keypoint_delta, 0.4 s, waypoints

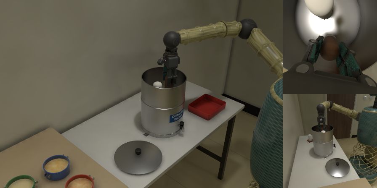R 159 807 1474, 1 100 0, -34 0 94, 46. Camera 1093, 0 52 85, 100 -1 0

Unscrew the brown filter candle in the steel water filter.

R500496500506501482494501518
